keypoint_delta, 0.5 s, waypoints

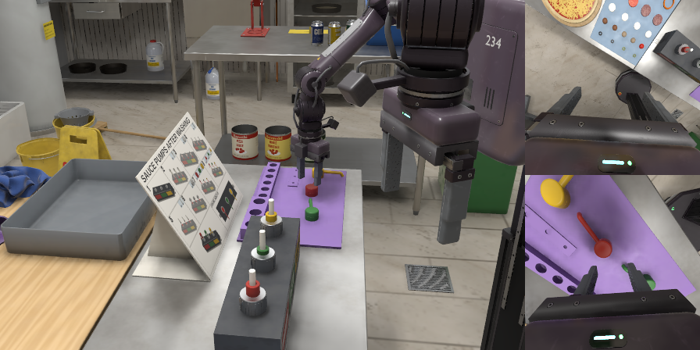R 121 723 1462, 0 100 0, 66 0 -75, 54. L 165 305 547, 0 100 0, -29 0 96, 110. Base. Camera 1601, -1 44 90, 100 2 0

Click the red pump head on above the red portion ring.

R511513531499499501497501499 L500500499499500501499500501 B500500500
